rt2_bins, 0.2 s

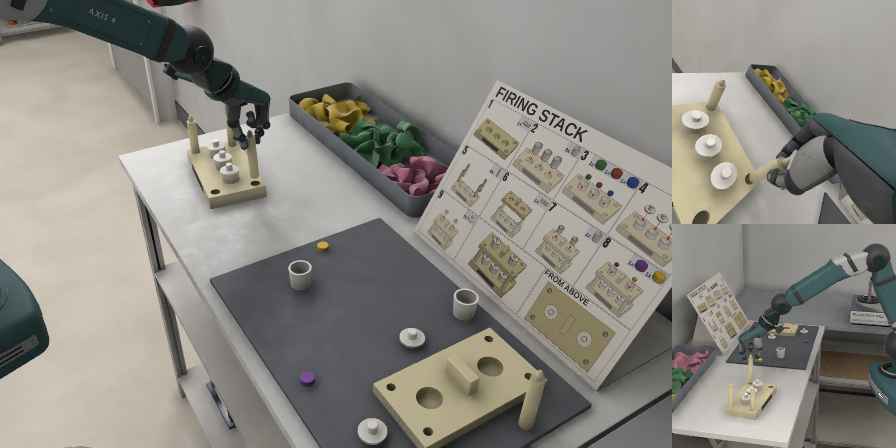R 608 -43 123, 0 0 -100, 99 -11 0, 6, tips 16 30 124, 16 59 125, 7 44 63. Base. Camera -92 -845 688, 62 52 -59, 65 -76 0

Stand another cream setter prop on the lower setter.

0 127 128 119 128 128 128 255 128 128 128 128 128 128 128 128 128 128 128 128
